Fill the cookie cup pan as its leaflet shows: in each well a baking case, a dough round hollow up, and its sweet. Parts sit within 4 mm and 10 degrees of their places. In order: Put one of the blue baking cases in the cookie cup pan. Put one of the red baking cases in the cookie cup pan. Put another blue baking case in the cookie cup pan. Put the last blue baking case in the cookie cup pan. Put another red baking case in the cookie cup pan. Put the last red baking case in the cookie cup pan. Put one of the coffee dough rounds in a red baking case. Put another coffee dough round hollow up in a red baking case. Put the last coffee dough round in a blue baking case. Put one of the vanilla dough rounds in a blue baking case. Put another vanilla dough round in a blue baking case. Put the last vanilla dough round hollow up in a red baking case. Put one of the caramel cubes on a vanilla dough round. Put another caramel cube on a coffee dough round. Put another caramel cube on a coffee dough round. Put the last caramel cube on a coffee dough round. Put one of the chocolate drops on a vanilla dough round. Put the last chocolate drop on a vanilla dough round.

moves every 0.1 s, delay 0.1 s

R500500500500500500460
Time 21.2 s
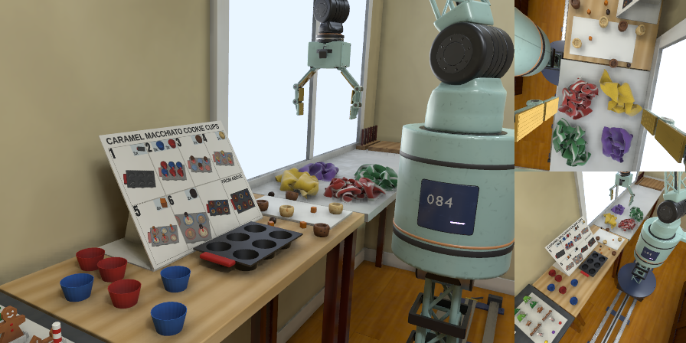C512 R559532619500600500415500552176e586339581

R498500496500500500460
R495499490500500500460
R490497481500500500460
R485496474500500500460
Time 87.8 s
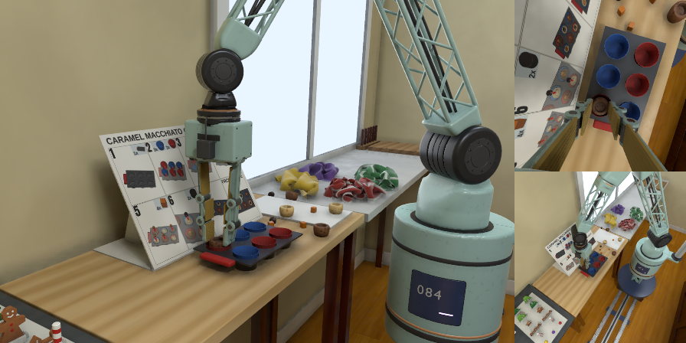C512 R482582478500600500590500456038e548402497

hold
hold
hold
hold
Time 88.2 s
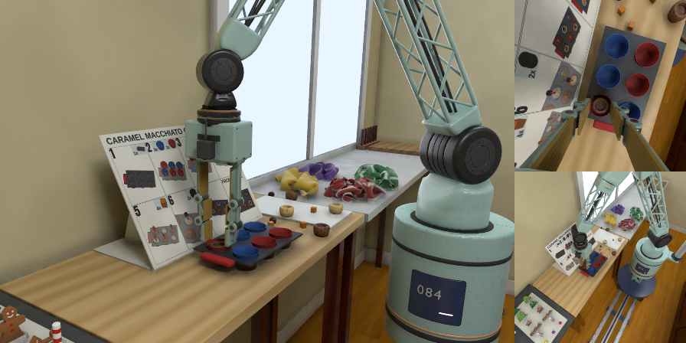C512 R482582478500600500590500456047e548402497

R500494500
R501487501500500500508
R504479507
R507478516499499500500
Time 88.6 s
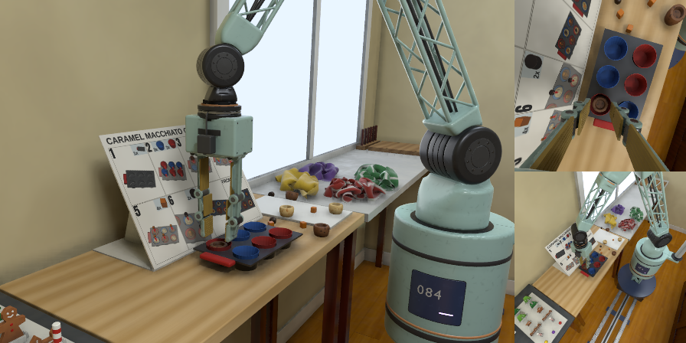C512 R483577479500600500590500456048e553400499

R514481530498498501500
R519488542497497502500
R524494551497496502500
R525497556497495502500
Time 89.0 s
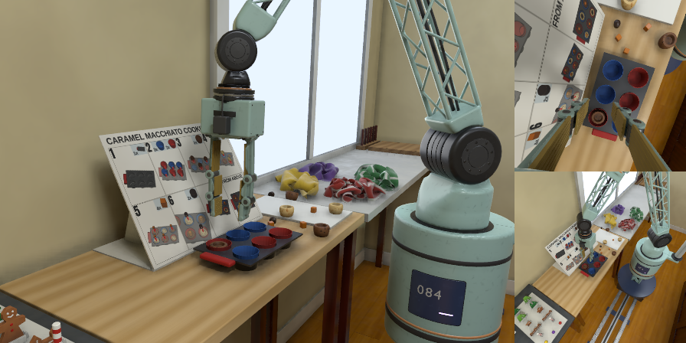C512 R490572495497600495592501461055e564393511

R525499554497495502500
R524499551498495502500
R522499547498495502500
R522499544498495502500
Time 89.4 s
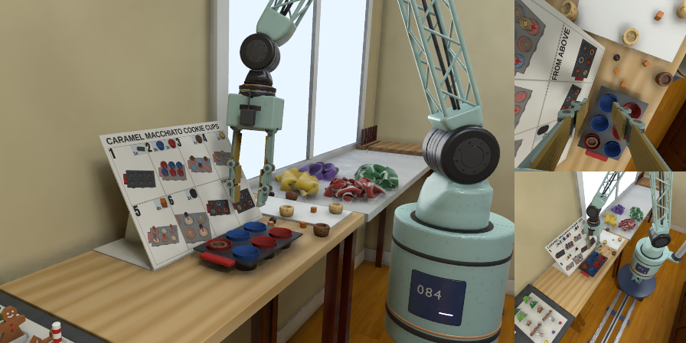C512 R500571518493599487595503468055e572389524

R521500543499495502500
R520500542499495502500
R519500541499495502500
R519500540499495502500
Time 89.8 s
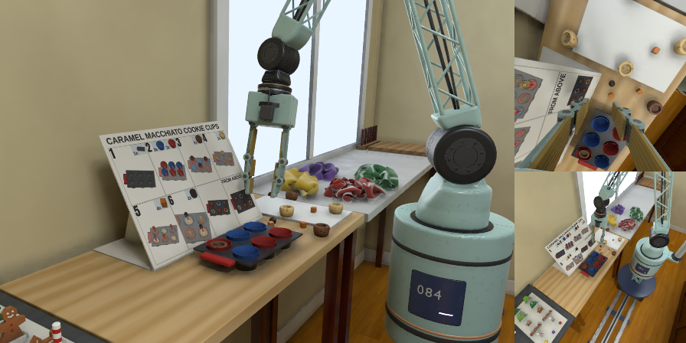C512 R508570536489598481597506475055e579388534

R519500540499495502500
R519500540499495502500
R518500540499496502500
R518501540499496502500
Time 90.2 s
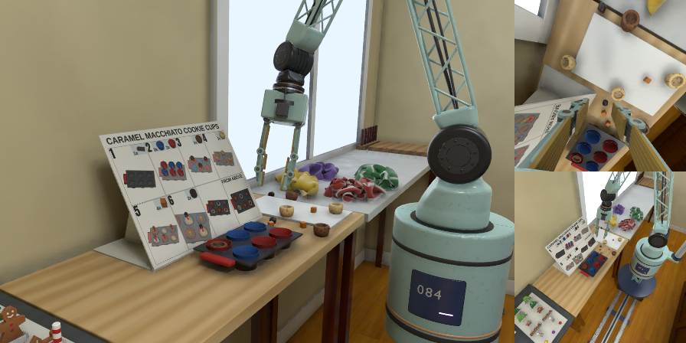C512 R516570553485596476598511481055e583388545

R519501541499495502500
R519500540499495502500
R519500542499496501500
R520500543499496501500
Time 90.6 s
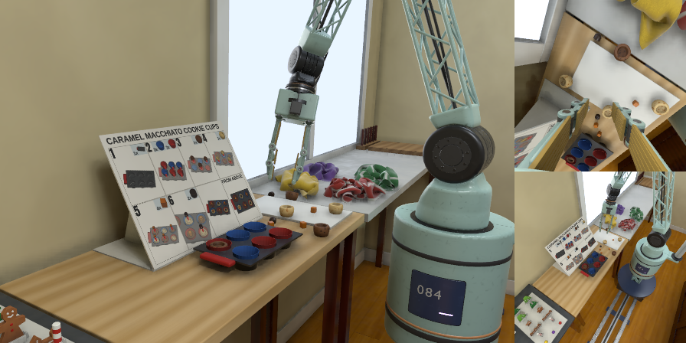C512 R524569571481594470598516487055e586389556

R520501544499496501500
R520502544500496501500
R518505540500497501500
R515508533500498500500
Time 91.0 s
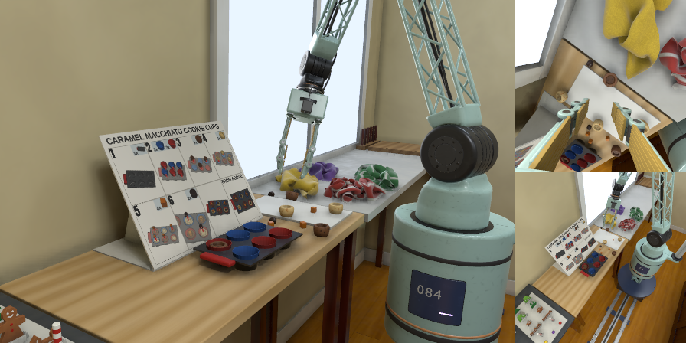C512 R532570589479592466598520492055e589392569

R511510523500498499500
R506511513501499499500
R502509507
hold
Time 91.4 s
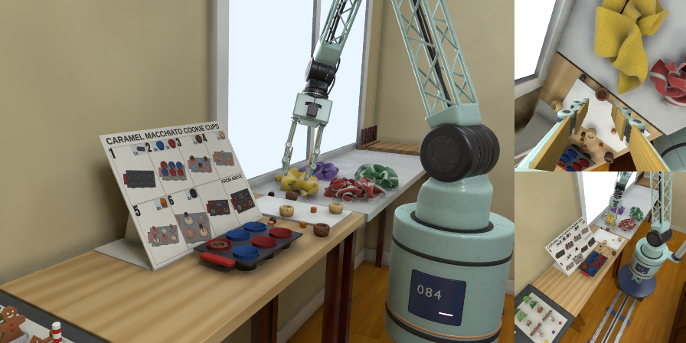C512 R535574596479591465598520493055e588395576

R500501500
hold
hold
R499506500502500499500
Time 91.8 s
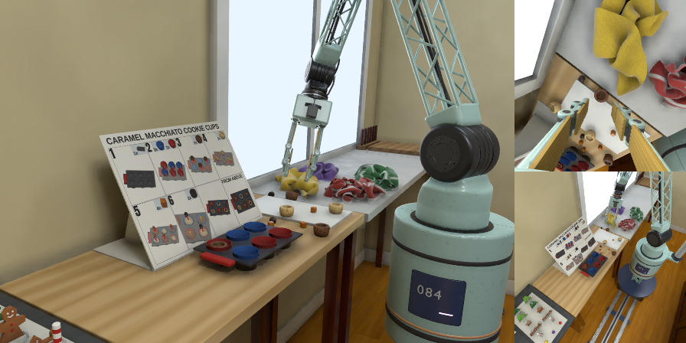C512 R535574596479592466598520493055e588395576

R497514500504500498500
R495520500504500497500
R495521500503500498500
R496518500502500499500
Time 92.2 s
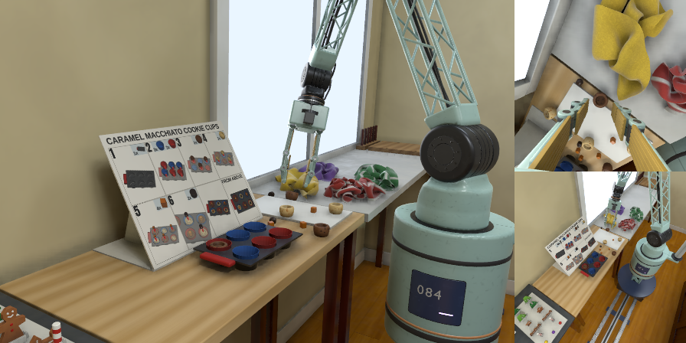C512 R534582596482594470598517495055e582397578

R498513500
R499508500501500500500
R500505500
hold
